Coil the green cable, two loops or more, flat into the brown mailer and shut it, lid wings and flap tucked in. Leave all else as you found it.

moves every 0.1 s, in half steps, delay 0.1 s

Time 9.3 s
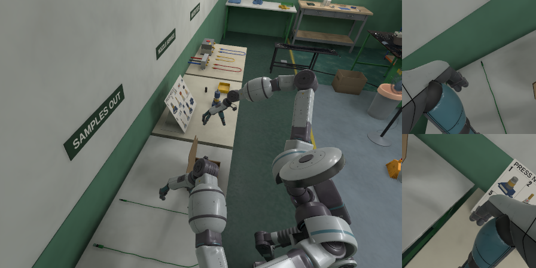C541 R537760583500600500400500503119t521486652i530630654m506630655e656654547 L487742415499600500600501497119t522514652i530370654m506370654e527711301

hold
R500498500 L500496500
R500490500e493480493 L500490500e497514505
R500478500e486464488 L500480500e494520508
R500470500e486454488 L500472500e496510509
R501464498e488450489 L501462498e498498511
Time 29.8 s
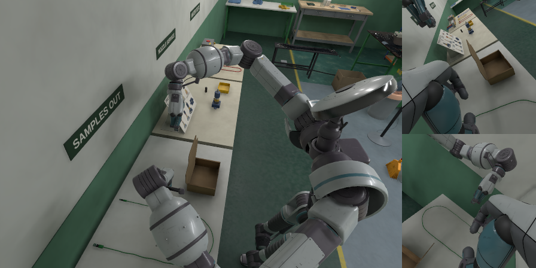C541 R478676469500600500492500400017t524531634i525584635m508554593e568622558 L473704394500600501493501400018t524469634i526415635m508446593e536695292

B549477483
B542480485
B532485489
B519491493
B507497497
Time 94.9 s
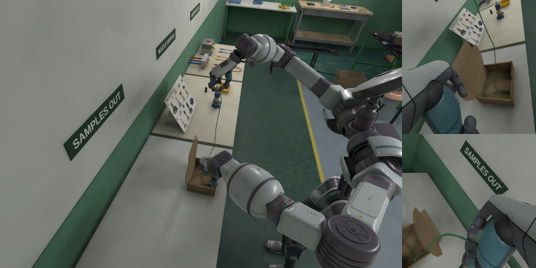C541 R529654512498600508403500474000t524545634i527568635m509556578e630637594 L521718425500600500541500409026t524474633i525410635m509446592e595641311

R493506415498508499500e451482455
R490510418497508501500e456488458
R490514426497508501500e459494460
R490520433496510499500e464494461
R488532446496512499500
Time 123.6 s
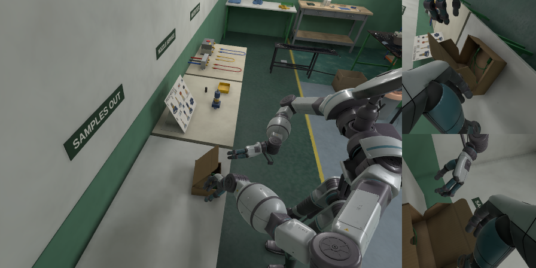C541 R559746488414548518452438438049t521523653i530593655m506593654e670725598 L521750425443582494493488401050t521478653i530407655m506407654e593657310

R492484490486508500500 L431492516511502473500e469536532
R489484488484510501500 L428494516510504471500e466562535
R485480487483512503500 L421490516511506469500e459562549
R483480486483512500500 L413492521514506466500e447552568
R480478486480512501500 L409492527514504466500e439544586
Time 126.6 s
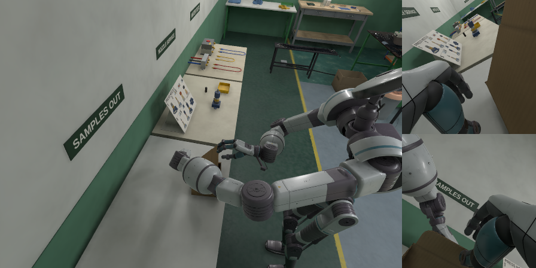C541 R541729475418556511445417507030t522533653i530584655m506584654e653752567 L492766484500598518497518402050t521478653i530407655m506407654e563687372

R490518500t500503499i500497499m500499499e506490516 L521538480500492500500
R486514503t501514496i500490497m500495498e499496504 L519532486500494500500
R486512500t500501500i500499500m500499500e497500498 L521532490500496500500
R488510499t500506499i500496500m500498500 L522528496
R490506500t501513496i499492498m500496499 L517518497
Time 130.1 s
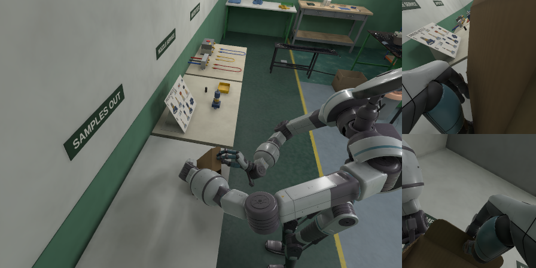C541 R538740475401506508493400500000t521551652i529568654m505569655e661757565 L500779479499598518504518402050t520477653i530407655m506407654e565691363

R496542499501500506500 Lt502500500
R490542500 Lt503500500
R486540500t503523490i499481492m500491496 Lt504500500
R487534501t501509497i500494498m500497499
R489526502t500501499i501501500m500501500 Lt505500500
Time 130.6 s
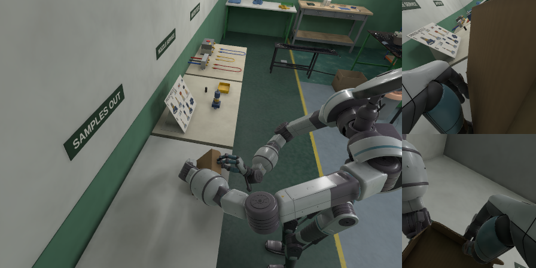C541 R539748475400499507501400499000t521548652i528567654m506567653e661758562 L500779479499598518504518402050t519477653i529407655m506407654e565691363

R489526502i501501500m500501500
R490524500t500503499m500499500 Lt505501501i501499500
R492520502t500504499m500498500
R494520501t500502499i500500499m500499499
R494522501t500498499i500504499m500502499 Lt504500500
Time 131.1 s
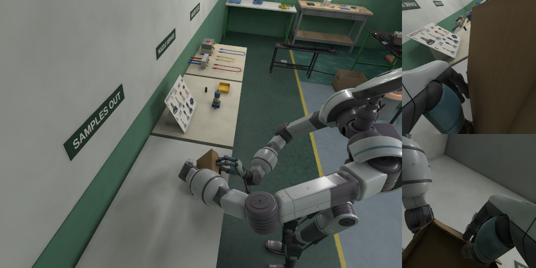C541 R539753475400499508501400499009t521544653i529573655m506574655e661759561 L500779479499598518504518402050t521478653i530407655m506407654e565691363

R494524501t500501498i500500498m500498498
R494522501t501498499i500502499m500499498 Li501500499
R496520502t501496500i501502499m501498498 Lt504500500
R496518502t501492500i501506499m501501498
R494518501t500494501
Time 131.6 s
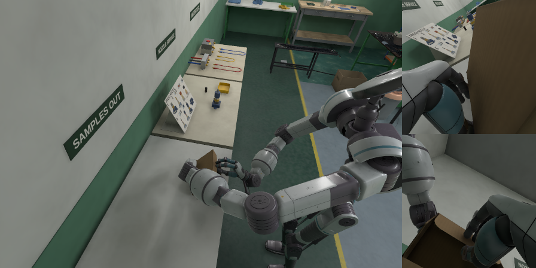C541 R538758475400499508501400499018t522540652i530578654m506580654e661760559 L500779479499598518504518402050t522477653i530407654m506407654e565691363

R492516502t500494501i500507500m500503499 Li500499501
R490516500t500495501i500505501m500502499
R489514502t500493500i500507501m500505499
R492514502499500497500t500496500i500503501m500503500 Li499500500
R497506501498500492500t500495500i499503500m499506500
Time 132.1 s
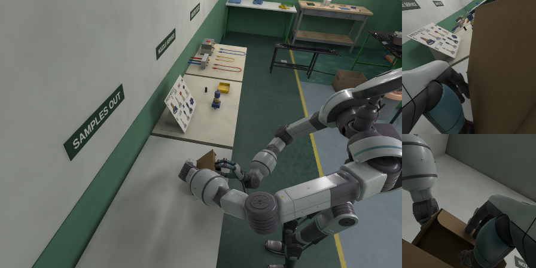C541 R537761475400499508501400499039t521530653i530590655m506589653e661761558 L500779479499598518504518402050t522478653i530407655m506407654e565691363

R504500501498500482500t500494500i499503500m499506500
R512490501499500473500m500506500e522492525
R518484502498500467500e526490530 Lt502499500
R519480501498500464500i500498500m500501501e526492525
R520480499498500464500i500497499m500497501e524494521
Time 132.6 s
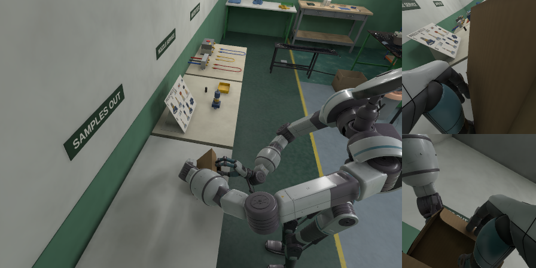C541 R540760475402520508480402501052t521524653i529597655m506596654e665760562 L500779479499598518504518402050t523478653i529407655m506407654e565691363

R517474500498500464500i500495499e515492517
R516474499498500464500m500496500e506490516 Lt501499500
R513470499498500464500
R510470500498500464500i501500501m500497500 Lt500499500
R506466499498500464500
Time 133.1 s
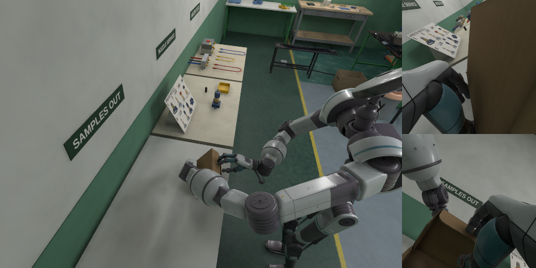C541 R545754475414551507449414504048t521524653i529592654m506593654e668758567 L500779479499598518504518402050t523477653i529407655m506407654e565691363

R503464499498500464500m500498500e460480509
R498462499496500463500m500499500e448476506
R494460501496500463500m500501500e441474501 Lt499500500
R488458499498500464500e433472495
R483458500498498464500
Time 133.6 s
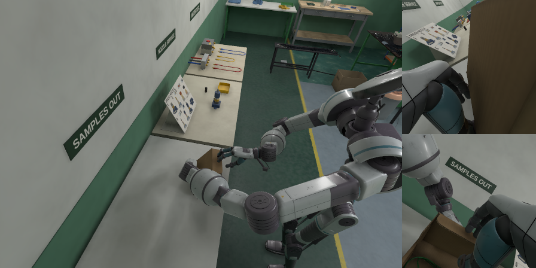C541 R545745475435576505424435506048t521524653i530592655m506591654e657752568 L500779479499598518504518402049t522477653i529407655m506407654e565691363

R469462503498498467500 Lt499501500
R455468506499500470500
R448470506499500473500
R445470506498500474500
R447472507498500474500e433462481
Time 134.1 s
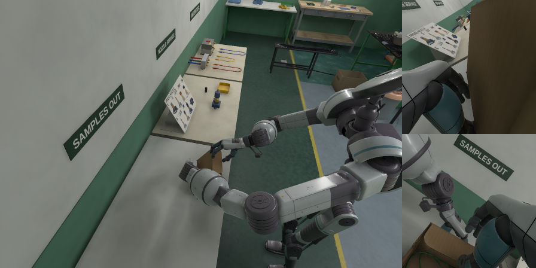C541 R536736476459591503409459506048t521524653i530592655m506592654e638744565 L500780479499598518504518402050t521477653i529407655m506407654e565691363

R452474506498500474500e438462482
R471482504499500484500e461476486
R490492500e487492494
R500500500
hold
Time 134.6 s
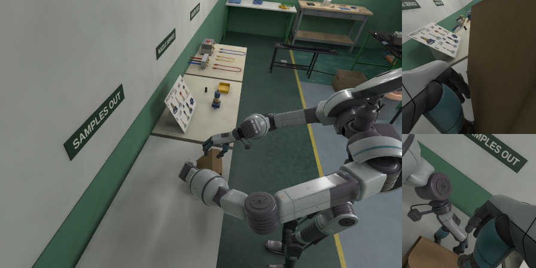C541 R528732477473596502404473506048t521524653i530592655m506592654e626737561 L500780479499598518504518402050t521477653i529407655m506407654e565691363

hold
R500508500499500497500
R502518501500498493500
R501528503500498490500
R502534504499496487500
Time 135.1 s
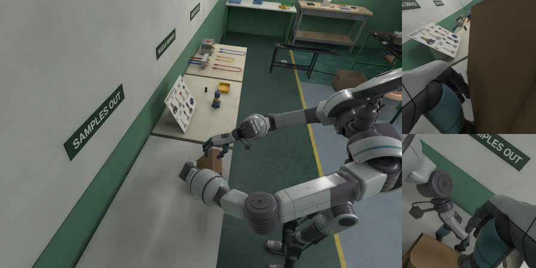C541 R529734477476597502403476506048t521524653i530592655m506592654e626737561 L500780479499598518504518402050t521477653i529407655m506407654e565691363

R503536502499496484500
R503536502500496483500
R499536502500496478500
R494538501499498473500
R490536500500500468500e474486482
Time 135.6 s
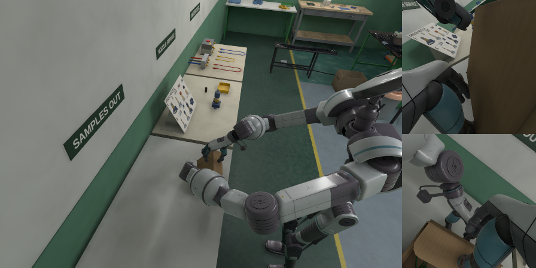C541 R530744477493600500400493503048t522523653i530592655m506592654e626738560 L501779479499598518504518402050t521477653i529407655m506407654e565691363

R490536500500500468500
R497536501499498484500t500502500
R506538499501500503500
R514538500500500517500t500504500 Li501500500
R516534501500500524500t500506500 Lt501500500
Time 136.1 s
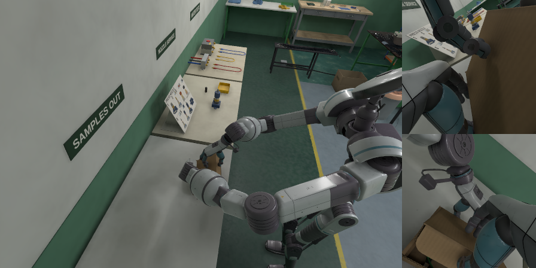C541 R530754477507600500400507502052t521520653i530592655m506592654e624738557 L500780479499598518504518402050t521477653i529407655m506407654e565691363

R519538501499500526500t500507500
R519536501500500529500t500508500
R521538502501500530500t500509500 Li501501500
R522538500501500530500t500509499
R522536500501500530500t500509499e563528521
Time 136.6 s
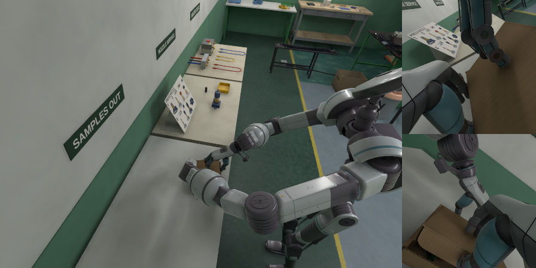C541 R535763477484599501401483502051t521521654i530592655m506592654e638746562 L500780479499598518504518402050t521477653i530407655m506407654e565691363

R520534499501500527500t500507499i500502500m500502500e558524518 Lt502500500
R517526500499500512500t500503500i500504500m500504500
R516518499499500494500t500501500m500504500
R510512500499500480500t500501499m500502500
R507510500499500470500t500500499
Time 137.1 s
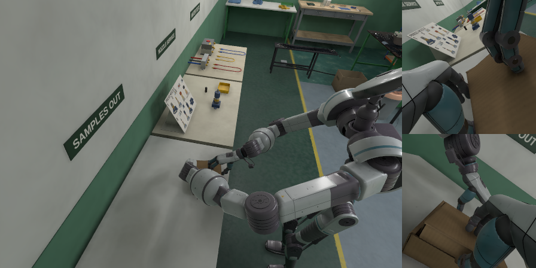C541 R539769477473596501404473502052t521524654i530596655m506597654e648751565 L500779479499598518504518402050t522477653i530407655m506407654e565691363

R506510499498500467500t500496500
R504512498499500473500m500498500 Lt499500500
R503512499500500478500t500496501 Li499500500
R500510500500500486500t500498500i499499499m500497500
hold
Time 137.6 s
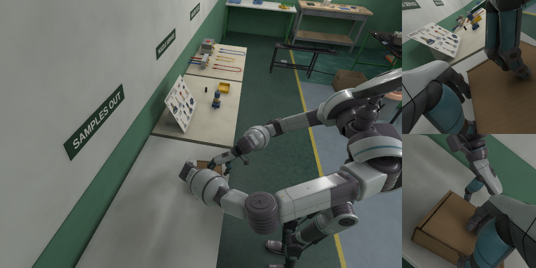C541 R541771477497600500400497503057t521520653i530598655m506598654e641748562 L500779479499598518504518402050t522477653i530407655m506407654e565691363

Ri499498500
Ri500498500m501497500
Ri500498500
R503508499501500496500m501496500 L497496501
R503498499i500497500 L494484501
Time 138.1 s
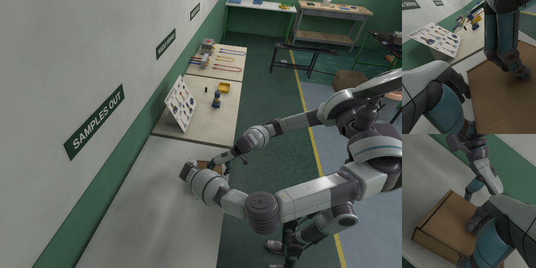C541 R541772477498600500400498503057t521520653i530597654m506597654e640748562 L501780479499598518504518402050t522477653i530407655m506407654e565691363

R502486501e489488505 L493468500
R502468504 L491446496
R501454506i500500501m499502500 L491432489e497458483
R506448509i500501500 L500434471e503456468
R509448516i500501500 L509440451e512458447
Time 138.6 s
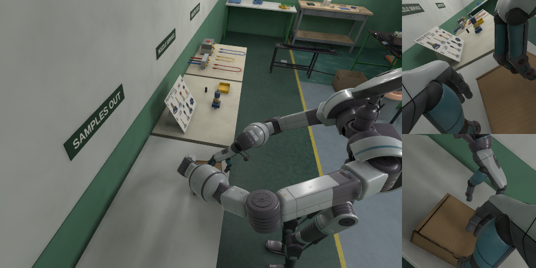C541 R542764478500600500400500503055t521520653i530595655m506595654e638745563 L499767477498598518504518402050t521477653i530407655m506407654e565684361

R511444527i500501500 L517440432e521460430
R514446536 L525444420e529464418
R522448546 L530448414e534466414
R524450553 L530448414e539468418
R523448559 L529444415e542470420
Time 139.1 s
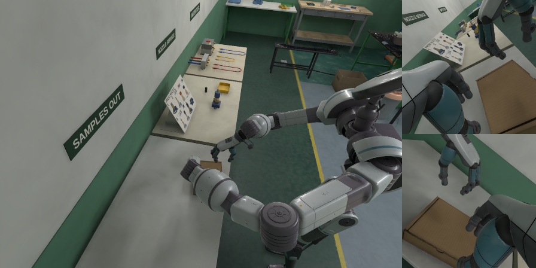C541 R545751485500600500400500502056t521520653i530596655m506596654e638740569 L504753460498598518504518402050t521477653i530407655m506407654e571674341

R522450556 L529444415e546472425
R523456552 L530450414e548474429
R519456547 L526446416e549474432
R516466540 L523458431e540482448
R513476531 L517474451
